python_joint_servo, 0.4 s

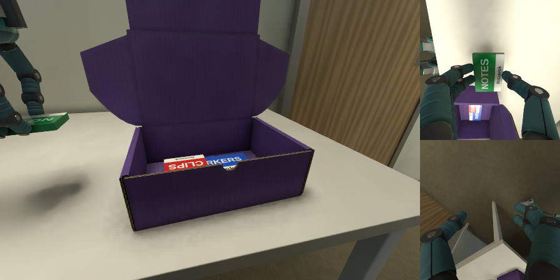R joints 85 122 -83 94 -68 72 16, 342 -618 132, 0 -1 -100, -90 44 0, 84, tips 0 -51 146, 12 50 146, -12 50 146. L joints 85 83 -54 125 -88 90 82, 428 254 131, 6 -1 -100, 95 32 6, 47, tips 0 30 146, 12 -36 146, -12 -34 147. Torso joints 414. Base. Head 0 24. Camera 192 0 199, 91 0 -41, 0 -100 0
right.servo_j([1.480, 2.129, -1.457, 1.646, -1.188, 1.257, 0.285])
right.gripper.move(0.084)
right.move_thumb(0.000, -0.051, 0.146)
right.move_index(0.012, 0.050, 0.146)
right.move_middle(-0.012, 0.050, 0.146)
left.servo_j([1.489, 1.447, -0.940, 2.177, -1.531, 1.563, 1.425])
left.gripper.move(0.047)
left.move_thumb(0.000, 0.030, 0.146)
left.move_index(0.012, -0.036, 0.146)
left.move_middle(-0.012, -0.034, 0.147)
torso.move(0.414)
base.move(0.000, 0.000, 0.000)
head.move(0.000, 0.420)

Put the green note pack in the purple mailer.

right.servo_j([1.480, 2.128, -1.458, 1.645, -1.188, 1.256, 0.285])
left.servo_j([1.646, 1.112, -1.030, 2.177, -1.580, 1.652, 1.731])
left.gripper.move(0.033)
left.move_thumb(0.000, 0.018, 0.143)
left.move_index(0.012, -0.032, 0.145)
left.move_middle(-0.012, -0.020, 0.144)
